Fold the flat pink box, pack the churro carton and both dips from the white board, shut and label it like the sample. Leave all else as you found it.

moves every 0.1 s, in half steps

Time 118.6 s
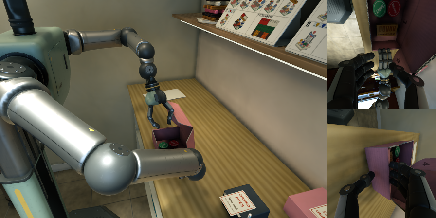C530 R518666416483563576486422561034t500475645i523527647m500527647r477527647e476579323 L501629437527589463595480522034t500527645i523475647m500475646r477475647e454558533

Ri500493500m500493500r500493500
Ri500493500m500493500r500493500 L498498506
Rm500492500r500493500
R495520504i500493499m500492499 Lt500501500
R495520504t500501500i500494499m500494499r500494500 Lt500499500i500501500r500501500
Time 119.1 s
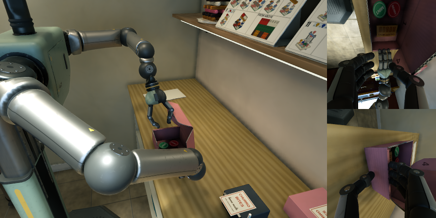C530 R518666417483563576486422561033t500475645i523525647m500525647r477525647e476579323 L501629438527589463595480522034t500527645i523475647m500475646r477475647e454558533

R497512500496502499500t500502499i500496499m500496499r500496499 L486498499t500496500i500504500m500504500r500504500
R501500496497502500500t500506498i500495499m500495499r500495499 L465498496t500495499i500503500m500502500r500503500
R490488480i500496499 L447498499t500486495i500508498m500507498r500507498
R474476459i500496499r500496499 L435498508t500477491i500512496m500512497r500512496
R464464449495494484500t500503499i500497499m500496499r500497499 L437498542494490498500t500502501i500500501m500500501r500500501
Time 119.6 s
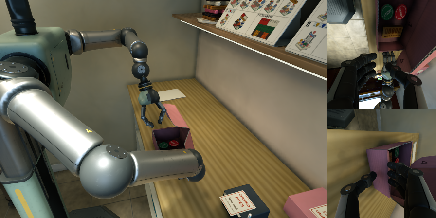C530 R517665414483563576487422562025t500479644i523522646m500522647r477522647e473577318 L493629438527589463595480522021t500518643i523481646m500480645r477480646e452558536

R461454452494484459500t500497501i500500501m500501500r500501500 L442500584485478493500i500496502m500497502r500496502e407518600
R462454460490478444500t500497502i500500501m500501501r500500501 L450502613479470491500i500494502
R467454467489476443500 L457506621477466490500
R477454472490476444500 L471510619477464490500
R486456479490476444500e457470461 L483514616477464490500
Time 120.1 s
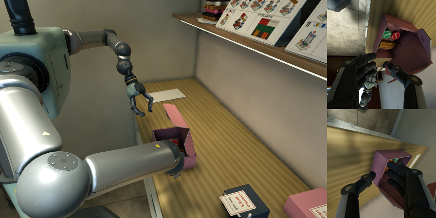C530 R508652401502573568443445561027t500477645i523521647m500522647r477521647e459566301 L480630466545578457584480551025t500522645i523479647m500479647r477479647e416565564

R497454490490478444500e470472474 L509516606476462492500
R509448505490478441500e476482482 L541516598475460490500
R519446518490476441500e486490489 L571522568480468490500
R528444527491476443500e497492498 L594530535486478492500
R537458537492478448500 L575524511492488497500
